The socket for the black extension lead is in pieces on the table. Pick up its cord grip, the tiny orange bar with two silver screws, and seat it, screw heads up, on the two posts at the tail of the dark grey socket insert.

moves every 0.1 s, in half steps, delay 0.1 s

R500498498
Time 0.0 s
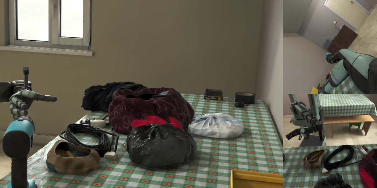C511 R426569561584498445446508416096t515488623i521606624m504606625r487607622e376571601

Rm500498500
Ri498500500m500481499r500489501
R500500498i496500500m500456485r500458494
Ri495500500m502444462r502436467
Ri496500500m502457456r503447447
Rm502480467r502475456
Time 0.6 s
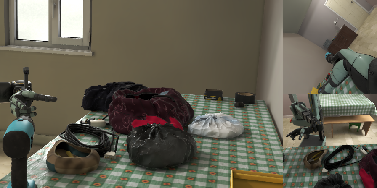C511 R426569561584498445446508416077t515488623i517605624m505554601r488552605e376571601

Rr501495477
Rm500498493r500499493
Ri500497501m500500495r500500495
R505500505496494497500t500503501i500492502r500501496
R511500518491484492500t500507501i500488501
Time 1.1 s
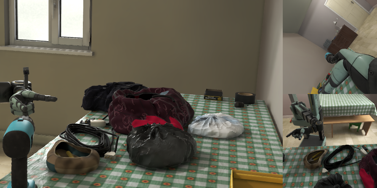C511 R427569561584498446446508416071t515488623i515604624m506543575r490539568e376571601

R521502537484470487500t500510501i500488500
R530502555477458481500t500511501i500489494
R533504568475450481500t500510499i500490489
R534504574473444480500t500509495i500490485
R533504578475440483500t500511488i501491487
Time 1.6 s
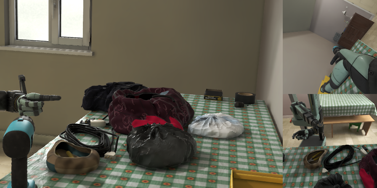C511 R432569572594482470469500405046t515502624i516584618m506543574r490540566e372578602

R533506580477438485500t500511484i501491493
R530506582478436489500t500510486i501490497
R528506583479436492500t501509492i501494499
R526508585480436496500t501509497i500495500
R525508587479436502500t500502499i500497499
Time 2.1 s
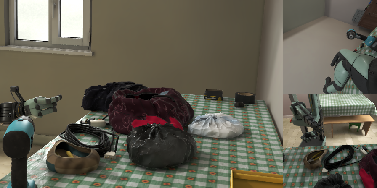C511 R439570592594471518514484402023t516518607i517570607m506543574r490540566e367587599

R525510587480436508500t500506498i501491497m500500498r500500498
R523510588479436512500t500499500i500499500m500500501r501500500
R520510592478438518500t501502500m500500501r500500501
R517512595475440523500t501502501r500500501
R513514597474446529500t501505499i501496498m500500499r500500499
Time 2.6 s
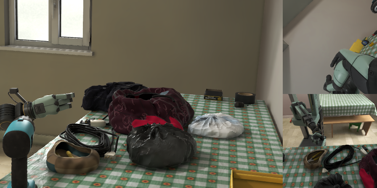C511 R444573613577483562557474422018t517523606i517567607m506543574r490540566e367588594

R511514598470450535500t500501500i500501500m501500500r500500499
R508516600467458540500t500501500m501500500
R506518603463464543500t500499501m500500501r500500501
R501520604461474543500
R498520600461484541500
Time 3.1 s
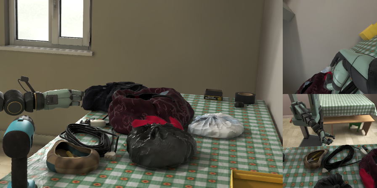C511 R445578636552518583585480452015t517525606i517569607m507543574r490540566e372578596

R497522593461494539500
R492528598458502538500
R488536608454508538500
R485542613448518534500
R481546613447524530500
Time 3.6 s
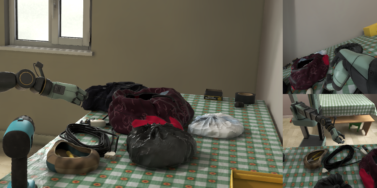C511 R443587659539557573590492457016t517525606i517569607m506543575r490540566e376565615

R478552608446530524500
R477558603445534518500
R479562596444534513500
R478566589444532513500
R480566578443526519500
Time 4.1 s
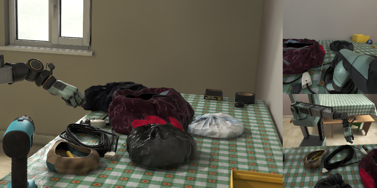C511 R439600680541585534580485442016t517525606i517569607m506543575r490540566e377563654

R484566568446518526500
R489562553452510533500
R494554542462502535500
R494544527471500531500
R498534518481498525500
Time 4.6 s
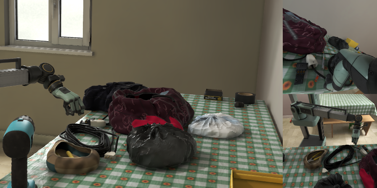C511 R435614692524597498578479440016t517525606i517569607m506543575r490540566e383570685

R500522508488498518500
R501512504494498511500
hold
hold
hold
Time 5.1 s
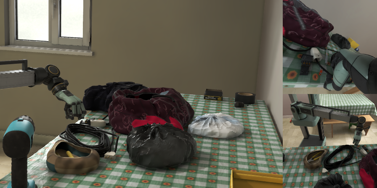C511 R434619694514599490580483443016t517525606i517569607m506543575r490540566e387573691

hold
R500498498500500500500
R501498496
hold
R501496496
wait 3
R502498498
R504500501
R507502504
R507504506
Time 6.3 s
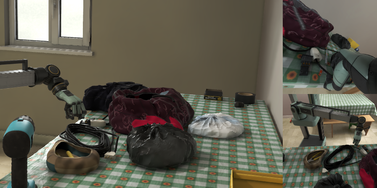C511 R435618694514598490580483443016t517525606i517569607m506543575r490540566e388573691

R509506508
R509506508
R509506508
R507506506
R507506506500498500500
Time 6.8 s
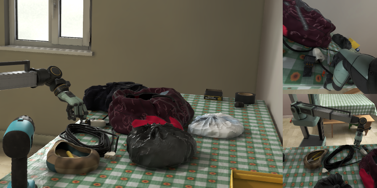C511 R436620696514598490580483443016t517525606i517569607m506543575r490540566e389574693

R507508506
R507508506
R505510503
R505510503
R504510501
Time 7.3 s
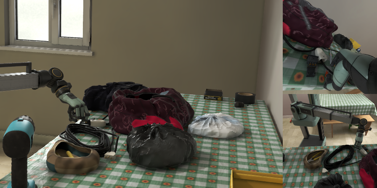C511 R438622697514598490581483444016t517525606i517569607m506543575r490540566e390576695

R502512500
R500512498
R500512498
R500510498
R500510498
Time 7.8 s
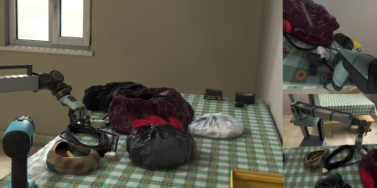C511 R438625697514598490581483444016t517525606i517569607m506543575r490540566e391578695

R500498498
hold
hold
hold
hold
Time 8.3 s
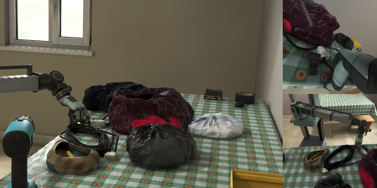C511 R438625697514599490581483444015t517525606i517569607m506543575r490540566e391579695

hold
R500500498505500507500t500501500i500499500
R500500498508502512500
Rt500504499i500497499m500500497r500500497
R500500498t500504499i500496499
R500498498502500502500m500500497r500500497
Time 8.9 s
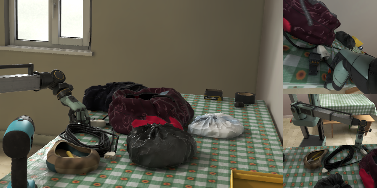C511 R438626697510599493581488442014t517527606i517568607m506543574r490540566e393577694

Rt500499501i500500501m500500502r500500502
Rt500501501i500498501
Rt500502501i500496501
Rt500504500
Rt500504500i500495500
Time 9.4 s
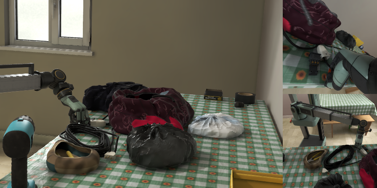C511 R438626697509599494581489442009t517530606i518564608m506543574r490540566e393577694

Rt500500499i500499499
Rt501503498i501496498m500500499r500500498
Rt501504498i501495498m500500497r500500497
Ri501495498
R500492498m500500497r500500497
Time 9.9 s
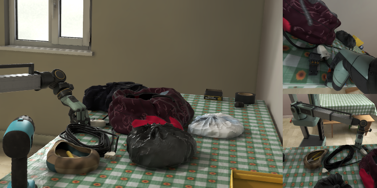C511 R438626697509599494581489442008t518530606i518563608m506543573r490540565e393577694

R500484498500498500500m500500497r500500497
R500480498500490500500m500500497
R500480498500480500500m500500497r500500497
R502478502500466500500
R501474504500452500500m500500497r500501498
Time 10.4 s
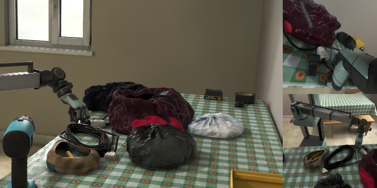C511 R438623697509599494584489447008t518530607i518563608m506543568r490540560e392575692

R502474509500442500500
R502476509502438500500
R502480511502436500500m500501499r500501499
R502484513502436500500
R501486515502436498500
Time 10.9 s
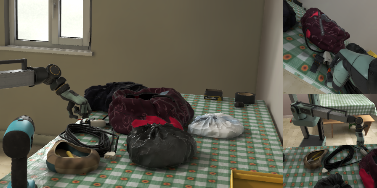C511 R438619700510599498598490484008t518530607i518563608m506543565r490541558e389571682

R503490517502438498500
R503490515502438500500
R503492517502438500500
R505494517502436500500
R505496515502436500500
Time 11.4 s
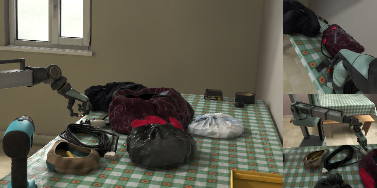C511 R438617704510599503595490531008t518530607i518563608m506544565r490542558e391569672

R505496517502436500500
R505498515502438500500
R503500517502438500500
R503502515500438500500
R503502515500436500500
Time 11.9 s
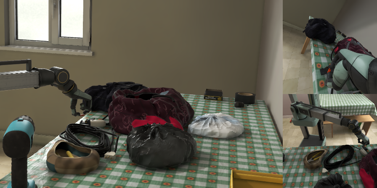C511 R439617708507599507570490570008t518530607i518563608m506544565r490542558e400569665

R503502513500436500500
R504504511502436500500
R502506511502438500500
R503506507502446500500
R503504505500458502500
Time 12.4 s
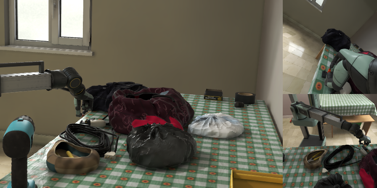C511 R440618711504599510531489595008t518530607i518563608m506544565r490542558e413570663

R502502500500472502500
R500500498500482502500
hold
R500498498
hold
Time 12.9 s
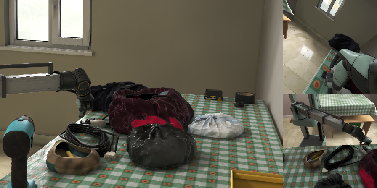C511 R440619712501599510510490599008t518530607i518563608m506544565r490542558e420571664

hold
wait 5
R496508497502498498500
R493516496502494498500
R493518496
R496512497
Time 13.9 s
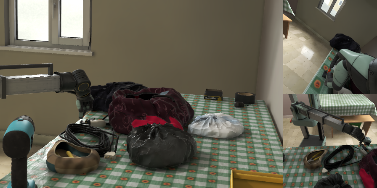C511 R439620712501599511508489599008t518530607i518563608m506544565r490542558e420572663

R498506500500498500500
hold
hold
R500498498
hold
hold
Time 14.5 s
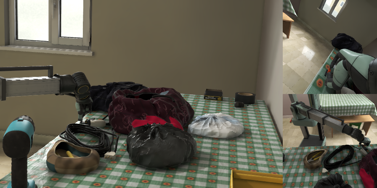C511 R439622712501599511506489599008t518530607i518563608m506544565r490542558e420574664

R500500498
R500502498
R500504498
R500504498
hold
hold
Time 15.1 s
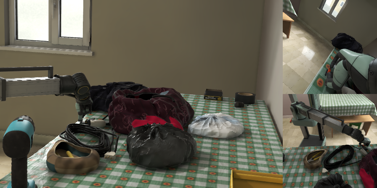C511 R439623712501599511506489599008t518530607i518562608m506544565r490542558e420575663

hold
hold
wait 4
R499502496
hold
R498502498
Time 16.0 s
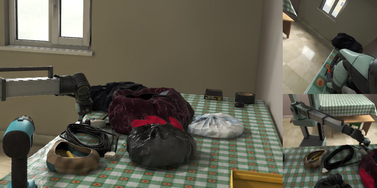C511 R439623712501599511506489599008t518530607i518562608m506544565r490542558e420575663

R500500500
hold
hold
R502498498
hold
hold
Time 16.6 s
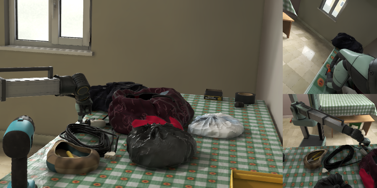C511 R439623712501599511506489599008t518530607i518563608m506544565r490542558e420575663

hold
R500500498t500504498i501497499
Rt500501500i500499500
Rt500499500i500501500
hold
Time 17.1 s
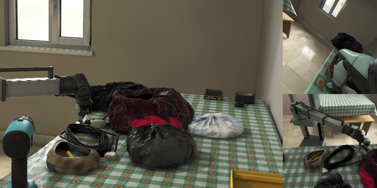C511 R439623712501599511506489599008t518530607i518563608m506544565r490542558e420575663

Rt500498500
Rt500498500i500502500
Rt500497500i500504500m500500501r500500501
Rt499497500i499505500m500499505r500499504
Rm500500506r500499505
Rm500500506r500499506
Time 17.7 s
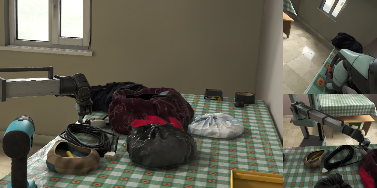C511 R439624712501599511506489599014t518526607i518567608m506544566r490542559e420575663

R500496498m500500505r500499505
R500486498
R500476498
R498464498500500498500m500500501
R499454496501500496500
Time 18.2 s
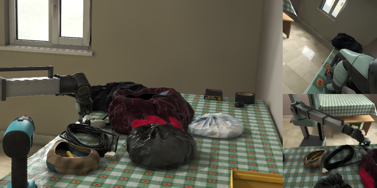C511 R439622712501599511506489599016t517525607i517569608m506543574r490540566e420574663

R497440493504500489500
R496428489509502484500
R493426482513502476500
R492430478514502472500
R494448480511500476500
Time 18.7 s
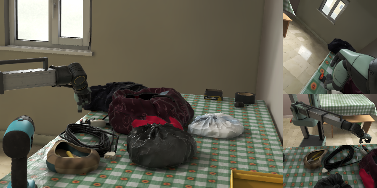C511 R438610711510598515506484599016t517525607i517569608m506543574r490540566e416564660

R495464485510500482500
R498480491
hold
hold
hold
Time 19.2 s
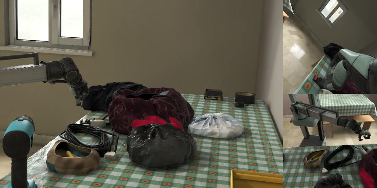C511 R438602708522595521504478597016t517525607i517569608m506543574r490540566e409560655

hold
hold
hold
hold
hold
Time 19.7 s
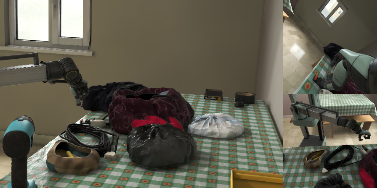C511 R438602708522595521504478597016t517525607i517569608m506543574r490540566e409561655

hold
hold
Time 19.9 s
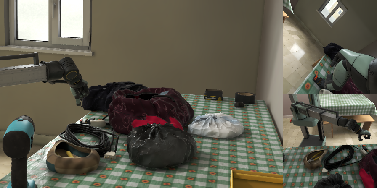C511 R438602708522595521504478597016t517525607i517569608m506543574r490540566e409561655

hold
hold
hold
hold
hold
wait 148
done
